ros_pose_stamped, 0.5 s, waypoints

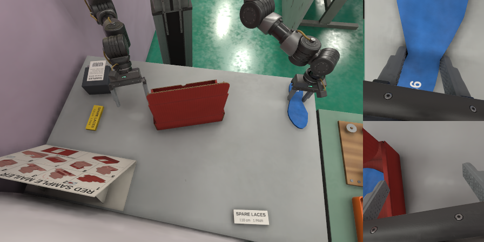R 450 -225 122, 60 2 -80, 3 -100 0, 110. L 504 477 14, 13 -4 -99, -33 -94 0, 51. Base. Camera 866 -50 798, -40 1 -92, 15 99 -6
right_pose: {position: {x: 0.4500, y: -0.2251, z: 0.1217}, orientation: {x: -0.948, y: -0.015, z: -0.318, w: 0.006}}
right_gripper: {position: 0.1100}
left_pose: {position: {x: 0.5041, y: 0.4773, z: 0.0139}, orientation: {x: 0.983, y: -0.169, z: 0.068, w: 0.011}}
left_gripper: {position: 0.0506}
base: {forward: 0.0000, left: 0.0000, turn_left: 0.000}

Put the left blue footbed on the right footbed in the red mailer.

right_pose: {position: {x: 0.4498, y: -0.2252, z: 0.1218}, orientation: {x: -0.948, y: -0.015, z: -0.318, w: 0.006}}
left_pose: {position: {x: 0.4963, y: 0.4714, z: 0.0824}, orientation: {x: 0.964, y: -0.248, z: 0.083, w: -0.043}}
left_gripper: {position: 0.0404}
base: {forward: 0.0001, left: 0.0000, turn_left: -0.001}
